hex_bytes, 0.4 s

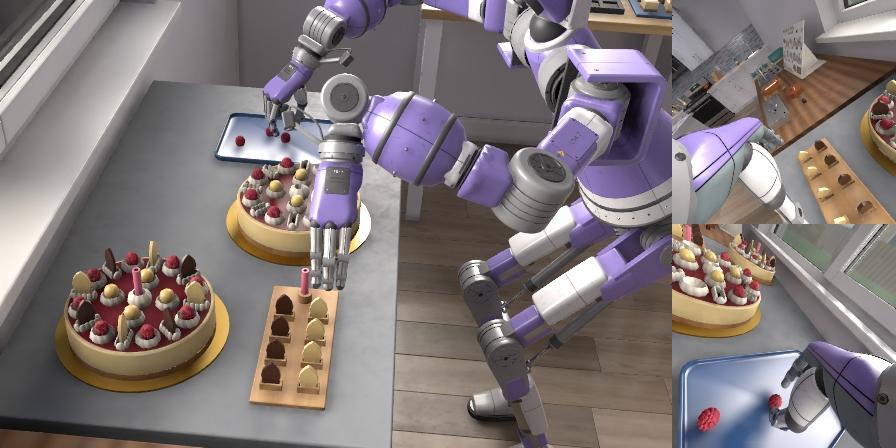R -69 918 1590, 0 100 0, -81 0 -59, 20, tips 16 22 124, 15 71 125, 6 43 74, -10 41 66. L 15 773 979, 0 100 0, 8 0 100, 96, tips 15 12 123, 21 -106 124, 4 -106 125, -13 -107 122. Base. Camera 1756, 2 59 81, 100 -4 0

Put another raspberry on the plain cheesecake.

8018018AC800800800DD67F982E8008037BD801800800800800800800800800800800800800000800800800800800800800800800800800800800800800
